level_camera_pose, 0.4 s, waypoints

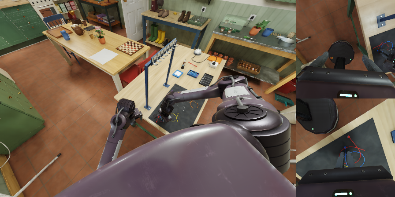R 125 773 319, 0 100 0, -48 0 88, 9. L -102 613 233, 0 100 0, 89 0 46, 110. Base. Camera 792, 0 82 57, 100 0 0
R531693330500600500452500588009 L474653308500600500589500546110 B500500500

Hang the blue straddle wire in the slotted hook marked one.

R531694330500600500452500588009
